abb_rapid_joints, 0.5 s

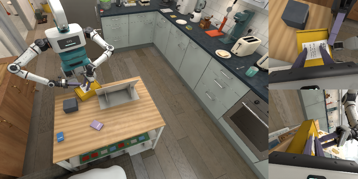R joints 65 64 -115 112 -147 -22 -52, 385 -79 862, 31 91 -28, 40 15 90, 10. L joints 71 21 -84 87 -93 66 -18, 458 -45 857, -6 -44 -90, -98 -14 13, 53. Torso joints 376. Base. Camera 1485 -149 1913, -53 37 -76, 55 83 2
T_ROB_R: MoveAbsJ [64.8,63.8,-115.2,111.8,-146.7,-22.3,-51.8], vmax, fine, tool0;
T_ROB_R: g_MoveTo 10.3;
T_ROB_L: MoveAbsJ [71.0,20.7,-84.0,86.8,-92.9,66.2,-18.4], vmax, fine, tool0;
T_ROB_L: g_MoveTo 52.6;
Set_torso [375.5];
Set_base [0.0,0.0,0.0];

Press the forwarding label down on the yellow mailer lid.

T_ROB_R: MoveAbsJ [75.6,74.5,-125.5,112.1,-159.6,-31.9,-39.7], vmax, fine, tool0;
T_ROB_L: MoveAbsJ [71.5,20.9,-84.2,88.1,-93.5,66.5,-17.1], vmax, fine, tool0;
T_ROB_L: g_MoveTo 53.1;
Set_base [0.1,0.0,0.0];
